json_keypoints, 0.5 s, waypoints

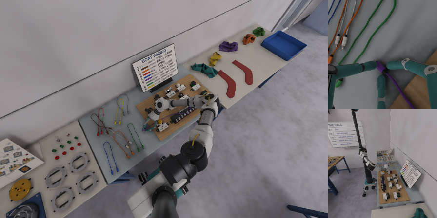R 437 -135 3, -3 67 -74, 4 -74 -67, 22, tips 0 -18 200, 15 7 198, -16 7 199. Base. Camera 31 -48 1102, 38 -27 -89, -59 -81 0
{"arm": {"points": [440.4, -215.2, 91.8, 436.0, -119.3, 16.8, 437.5, -150.2, -11.2], "thumb": [0.0, -18.3, 199.7], "index": [14.7, 7.5, 198.3], "middle": [-15.7, 6.9, 198.7]}, "base": [0.0, 0.0, 0.000]}

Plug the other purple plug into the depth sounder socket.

{"arm": {"points": [440.3, -214.1, 90.9, 436.4, -125.5, 9.3, 437.2, -142.2, -5.7], "thumb": [0.0, -15.3, 199.7], "index": [2.6, 1.8, 196.5], "middle": [-2.6, 2.5, 196.7]}}
